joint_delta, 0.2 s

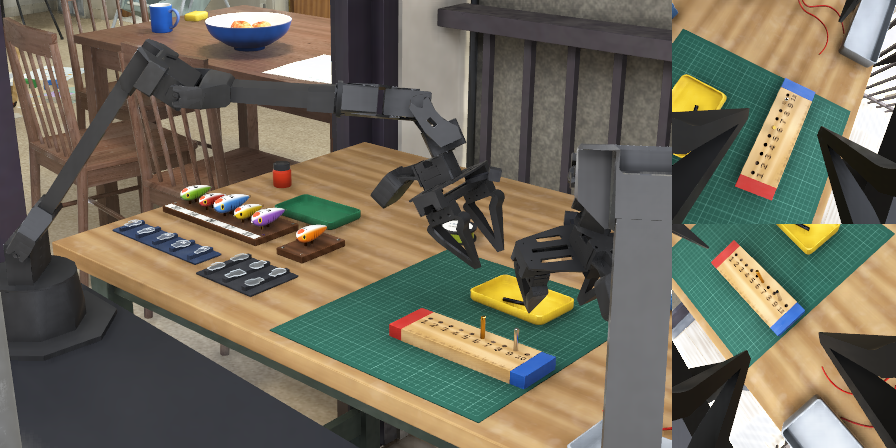R joints 38 16 93 18 48 143, 432 -125 130, 18 42 -89, 91 -41 -1, 66. L joints 43 36 59 17 61 144, 466 19 142, 12 -47 -88, -96 -27 1, 66. Camera -519 -821 672, 62 70 -36, 75 -66 -2

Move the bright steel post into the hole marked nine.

done
